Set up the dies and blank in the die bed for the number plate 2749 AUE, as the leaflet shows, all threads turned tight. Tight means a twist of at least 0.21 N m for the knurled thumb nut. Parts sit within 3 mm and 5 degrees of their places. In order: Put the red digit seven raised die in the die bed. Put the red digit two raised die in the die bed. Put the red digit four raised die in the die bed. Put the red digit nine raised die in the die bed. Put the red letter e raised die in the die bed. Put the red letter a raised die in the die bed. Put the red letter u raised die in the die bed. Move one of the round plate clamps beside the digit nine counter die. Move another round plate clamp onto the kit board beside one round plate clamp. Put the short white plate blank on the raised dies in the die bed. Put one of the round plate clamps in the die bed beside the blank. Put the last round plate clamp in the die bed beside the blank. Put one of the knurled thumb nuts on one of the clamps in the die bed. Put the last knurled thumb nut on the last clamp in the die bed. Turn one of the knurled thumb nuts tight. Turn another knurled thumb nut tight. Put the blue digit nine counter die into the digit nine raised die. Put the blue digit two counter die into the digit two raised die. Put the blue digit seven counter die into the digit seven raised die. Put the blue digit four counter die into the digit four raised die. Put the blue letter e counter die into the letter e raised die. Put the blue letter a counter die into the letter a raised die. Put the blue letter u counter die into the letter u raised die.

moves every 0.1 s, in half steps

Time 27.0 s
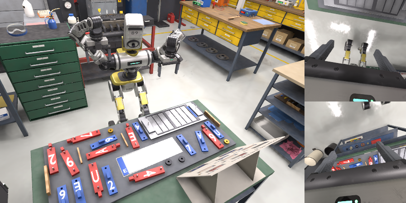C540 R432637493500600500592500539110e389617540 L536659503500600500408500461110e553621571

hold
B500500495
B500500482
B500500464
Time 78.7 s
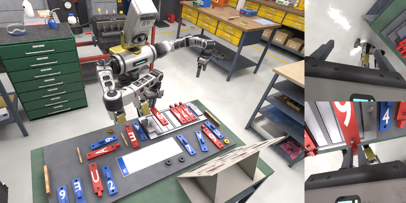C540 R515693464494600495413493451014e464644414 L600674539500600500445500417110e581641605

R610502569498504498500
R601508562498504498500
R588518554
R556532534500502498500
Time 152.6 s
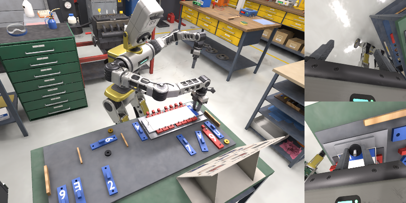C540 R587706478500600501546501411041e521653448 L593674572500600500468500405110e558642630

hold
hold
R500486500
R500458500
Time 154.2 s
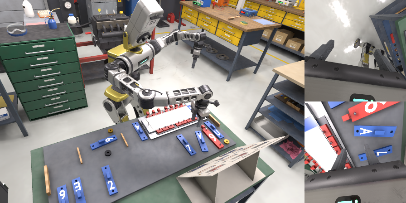C540 R576694432500600501535501406048e504646423 L593674572500600500468500405110e558642630

hold
hold
R500500502 B500500497
B500500491
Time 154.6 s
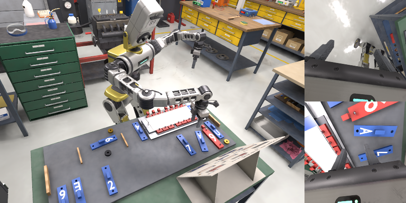C540 R575694431500600501534501406048e504646423 L594674571500600500468500405110e558642630

B500500481
R498500498 L500500498 B500500470
R498500498500502500500 B500500460
L500500498 B500500451
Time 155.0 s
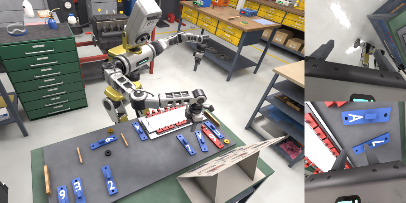C540 R564694421500600500524500403048e494647420 L597674559500600500459500409110e566641622

R500500498 B500500443
B500500436
B500500431
R498500500 L500500498 B500500426
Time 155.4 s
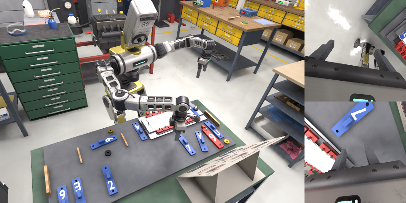C540 R541694405500600500504500400048e473647418 L600674533500600500441500419110e582641603

B500500423
B500500421
B500500420
B500500420
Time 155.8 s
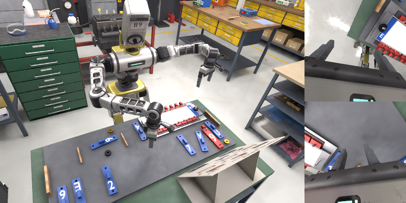C540 R509694393501600500480500402048e446647421 L597674502500600500424500435110e596641575

B500500423
B500500427
B500500432
B500500438
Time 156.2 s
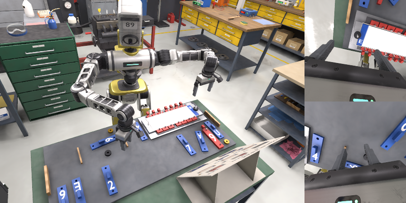C540 R478694388501600500459501409048e423647430 L588674476500600500412500453110e603641546

B500500445
L500500502 B500500453
R502500500 B500500462
B500500472
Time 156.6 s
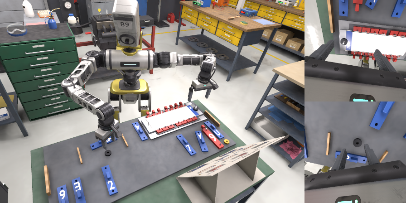C540 R459694389501600500448501415048e408647438 L580674462500600500406500465110e604641527

R502500500 L502500500 B500500482
R502500500 B500500492
L502500502
R502500500
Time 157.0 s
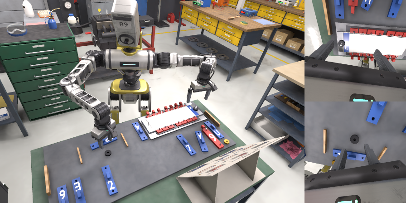C540 R456694389501600500446501416048e406647440 L578674459500600500405500467110e603641523

hold
hold
R500516500
R502532500
